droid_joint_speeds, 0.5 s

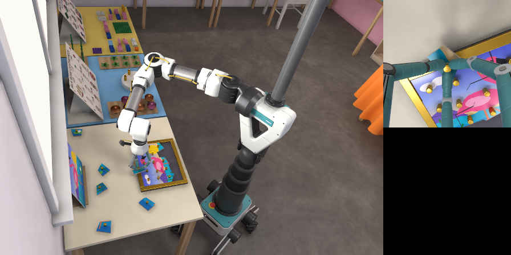R joints 88 73 -98 105 -96 77 25, 456 -347 64, 1 0 -100, -99 -15 -1, 7, tips 0 -10 199, 8 5 199, -9 5 199. Torso joints 330. Base. Camera 1061 311 1328, -58 -39 -72, -67 72 16

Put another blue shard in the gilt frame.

[-0.12, 0.57, 0.01, 0.64, -0.17, -0.03, -1.45, 1.00, 0.000, 0.000, 0.000, 0.000, 0.000, 0.000, 0.000, 0.000, 0.000, 0.000, 0.000, 0.000, 0.000]
